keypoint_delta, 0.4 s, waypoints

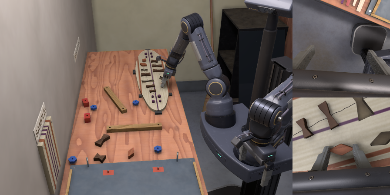R 84 1040 1768, -34 94 5, 15 0 99, 47. L 327 771 755, 0 100 0, -32 0 95, 110. Base. Camera 1080, -1 54 84, 100 2 0

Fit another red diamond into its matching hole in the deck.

R499516500501499510497499488 L500500500 B500500500
